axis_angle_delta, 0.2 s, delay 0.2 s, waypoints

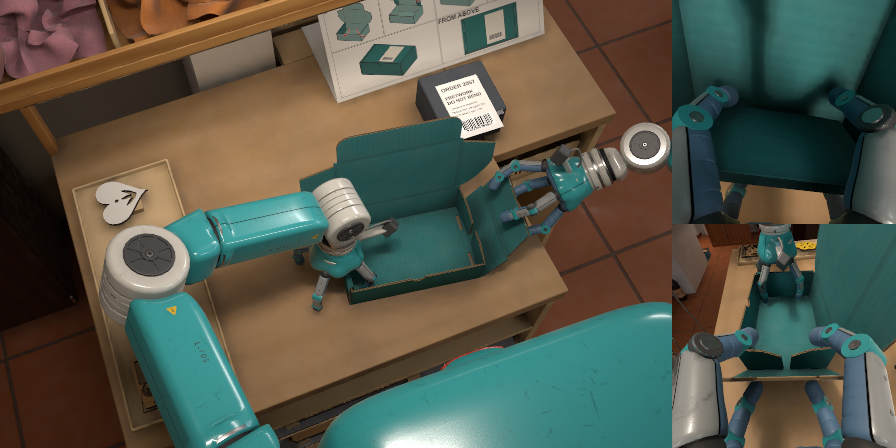R 397 -183 105, 10 89 -44, 64 -40 -66, 64, tips 0 -39 123, 39 0 123, 0 39 123, -39 0 123. L 418 95 17, 1 6 -100, -68 -73 -6, 103, tips 0 58 123, 59 0 123, 0 -58 123, -59 0 123. Base. Camera -56 225 1168, 43 -13 -89, -33 -94 -2

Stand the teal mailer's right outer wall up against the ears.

right position: 0.5 3.0 1.5; rotation: 0.99 -0.14 0.01 26.6; gripper: 6.5; thumb: 0.0 0.0 0.0; index: 0.0 0.0 0.0; middle: 0.0 0.0 0.0; ring: 0.1 0.0 0.1
left position: -0.3 0.1 -0.9; rotation: 0.85 -0.34 -0.40 2.0; gripper: 11.1; thumb: 0.0 0.6 0.0; index: 0.0 0.0 0.0; middle: 0.0 0.0 0.0; ring: 0.0 0.0 0.0
